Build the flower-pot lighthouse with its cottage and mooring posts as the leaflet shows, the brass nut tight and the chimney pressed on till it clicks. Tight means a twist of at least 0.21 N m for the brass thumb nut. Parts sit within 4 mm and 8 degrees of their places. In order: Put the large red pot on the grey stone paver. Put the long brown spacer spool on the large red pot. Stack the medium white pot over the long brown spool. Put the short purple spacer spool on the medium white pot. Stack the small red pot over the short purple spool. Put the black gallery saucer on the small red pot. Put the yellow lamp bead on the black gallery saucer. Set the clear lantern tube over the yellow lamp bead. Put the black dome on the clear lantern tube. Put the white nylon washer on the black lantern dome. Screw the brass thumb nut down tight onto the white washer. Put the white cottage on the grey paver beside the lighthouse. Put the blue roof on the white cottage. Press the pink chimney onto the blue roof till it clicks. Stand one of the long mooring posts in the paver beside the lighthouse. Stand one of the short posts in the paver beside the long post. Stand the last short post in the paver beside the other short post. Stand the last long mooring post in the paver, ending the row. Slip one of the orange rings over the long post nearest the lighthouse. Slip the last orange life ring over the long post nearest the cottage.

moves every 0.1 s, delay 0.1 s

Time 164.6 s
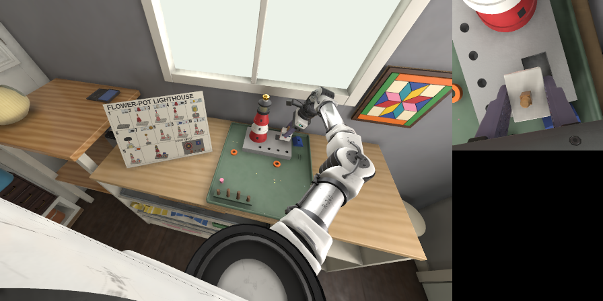C550 R571648404466594509528501596037e569584312

hold
R502500501
hold
hold
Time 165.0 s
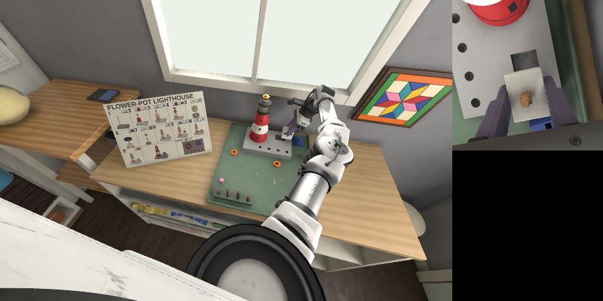C550 R573649407467594507523500597037e563583318

R491502502
R484505504
R484507504
R489506502
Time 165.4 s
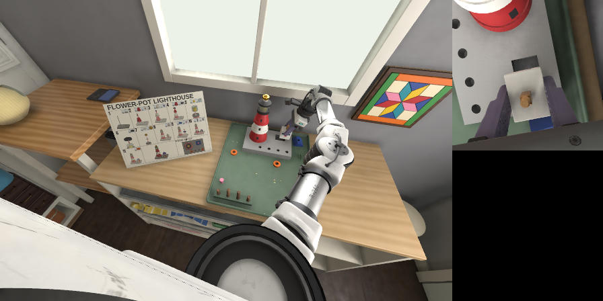C550 R570650408467594507523500597037e563584318

R495506501
R499507500
R499510500
R500511500
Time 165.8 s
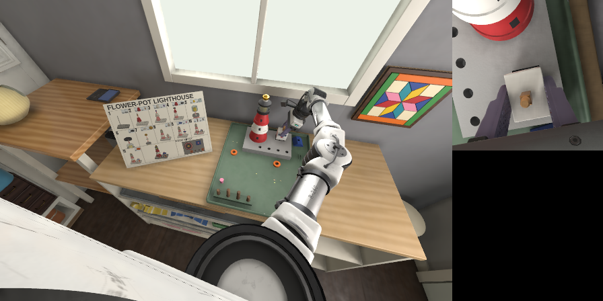C550 R567652409467594507523500597037e563585318

R501511500
R501509500
R500506500
hold
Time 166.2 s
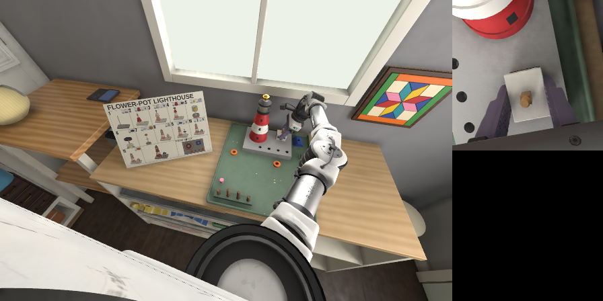C550 R567657409466594507523500597037e561587319

hold
R501502500500500500510
hold
hold
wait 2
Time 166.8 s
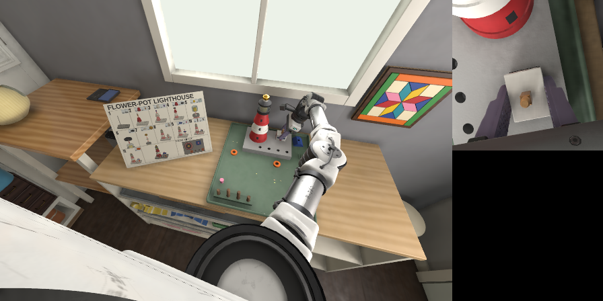C550 R567657409466594508523500597037e561588319

hold
R499493500
R499483500
R501472500
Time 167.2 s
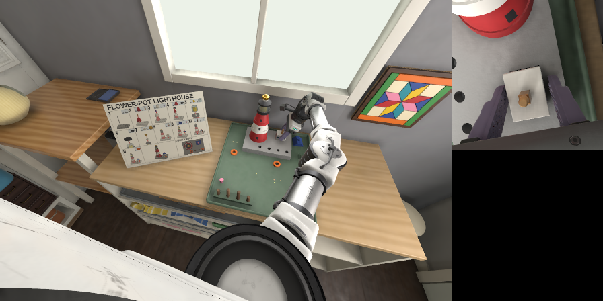C550 R567657408467594508523500597047e561587318

R502462500
R503466500500505500500
R504480500500512500500
R505493500500517500500
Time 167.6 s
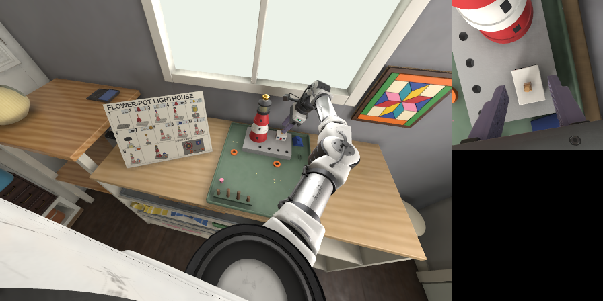C550 R568643409467594509525500597047e566581316

R506497500500518500500
R507497500500519500500
R508496500500519500500
R508497500500519500500
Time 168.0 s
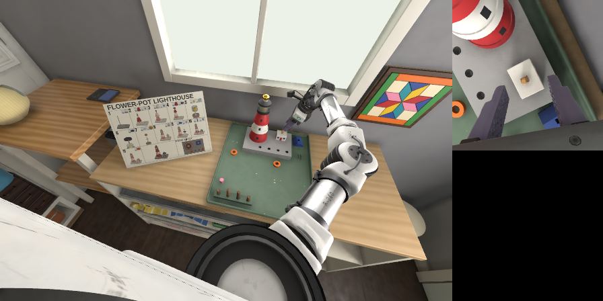C550 R570641409471594517550500587047e572580310

R508497500501518500500
R508497500501518500500
R508497499500519500500
R508498499500519500525
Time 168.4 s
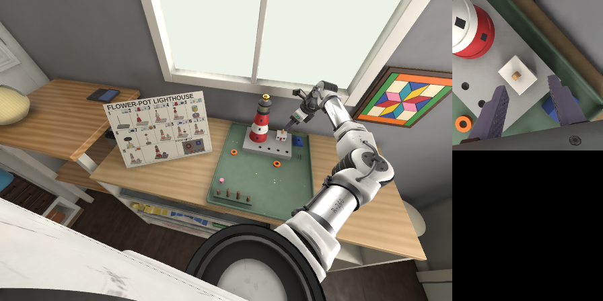C550 R574639409477594525572500570047e576579305

R509499499500519500500
R508499500500519500500
R509500500500519500500
R509501500500518500500
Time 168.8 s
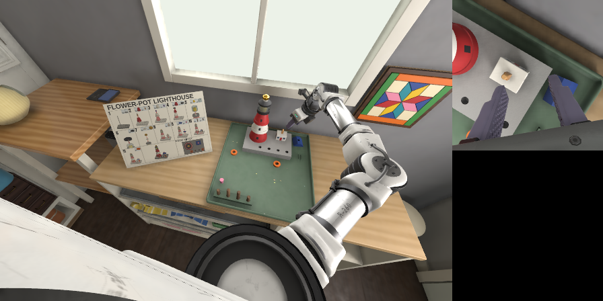C550 R577638408484594530589500546055e579578301

R509503500501518500500
R509504500501519500500
R510506499500519500500
R508505500500519500500
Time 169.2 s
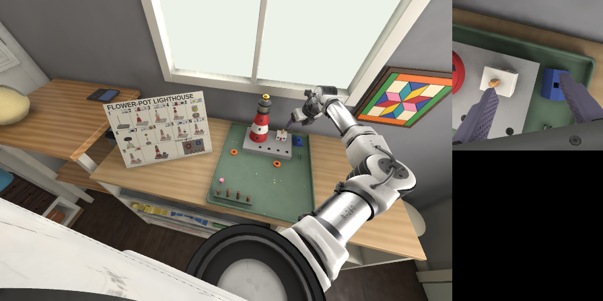C550 R581640408493594534598500520072e580577299

R506504500500519500500
R505503500500519500500
R505503500500518500500
R505504500500518500500e498501503
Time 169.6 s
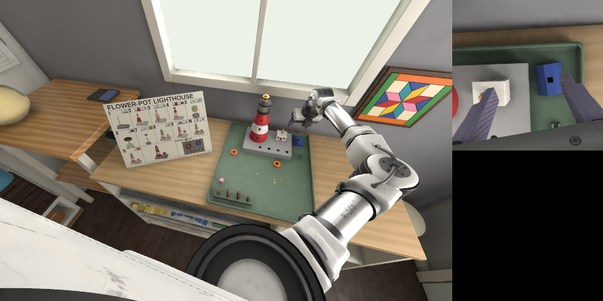C550 R584642408503594534600500491072e581576298

R505504499500519499500
R504504499500519499500
R504503499500519500500
R505503500500519500500
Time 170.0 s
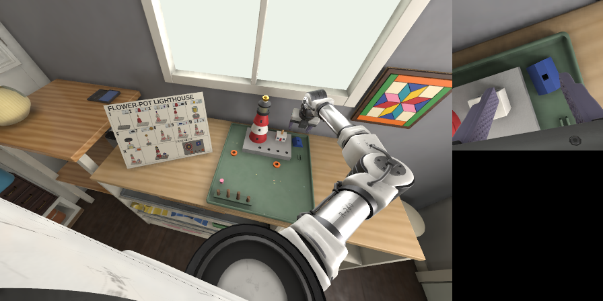C550 R586644408512594532593500464072e580576300

R505504500500519500500
R504504499500519500500
R504504498500519500500
R505504499501518499500
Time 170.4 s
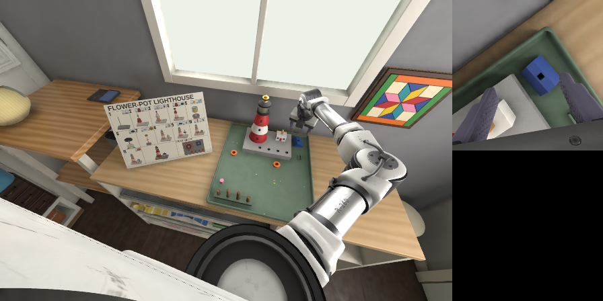C550 R588646408520594527579500439072e578576303

R504505499500518500500
R504505499500519500500
R504505499500519500500
R504505499500519500500
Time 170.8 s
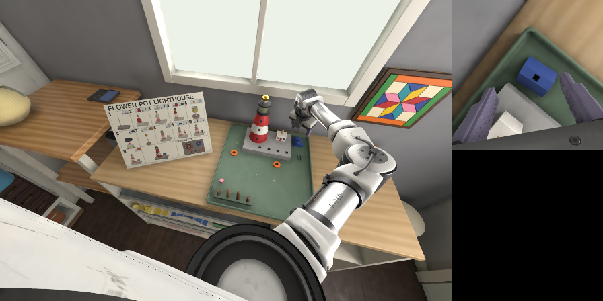C550 R590648407527594520559500420072e575576306

R504505499500519500500
R504505499500518500500
R503506498500518500500
R503506498500519499500
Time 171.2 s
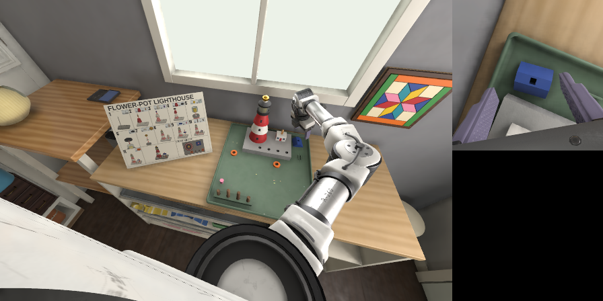C550 R592650407532594512535500406072e571578311

R503506499500519499500
R503506499500518500500
R503506498500517500500
R503505499500515500500
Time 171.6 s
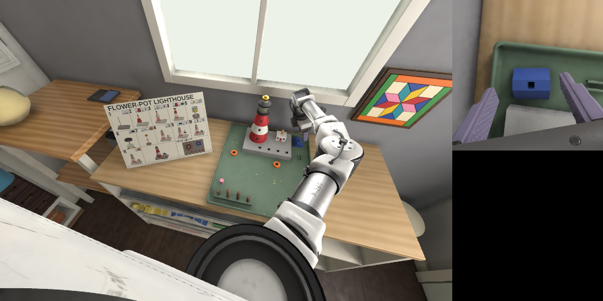C550 R593653406534594502507500400072e565580316

R502504499500511500500
R501502500500507500500
R500501500
hold
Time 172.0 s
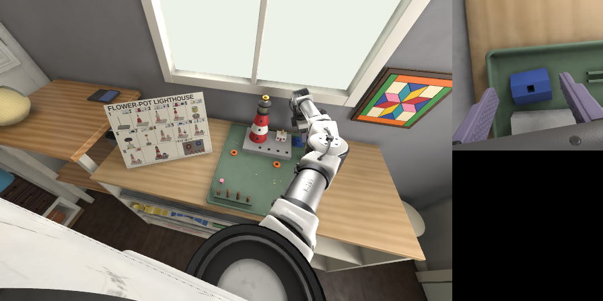C550 R594655406534594496490500401072e560582320

hold
hold
R500509500
R500519499
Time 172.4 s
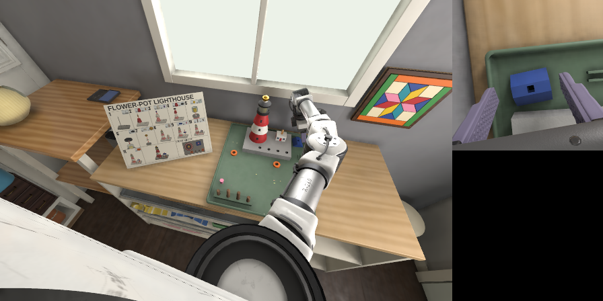C550 R594655406534594496490500401072e560582321

R499525500
R500524500
R500519500
R500512500
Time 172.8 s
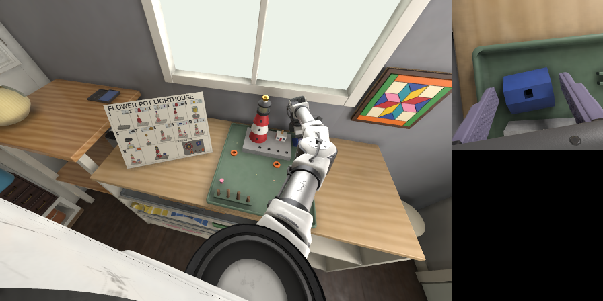C550 R594665406534594496490500401072e557587322

R500506500
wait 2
R500500500500500500460
R500500500500500500460
R500500500500500500460
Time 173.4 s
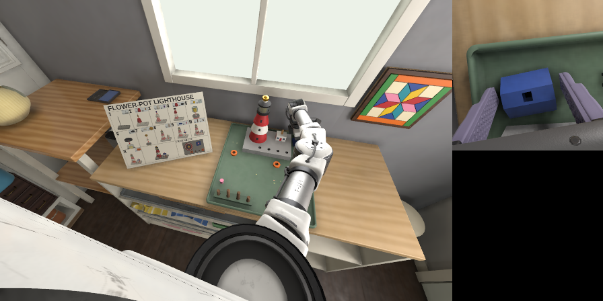C550 R594667406534594496490500401072e556589322

hold
R500500500500500500460
R500500500500500500460
R500498500500500500490
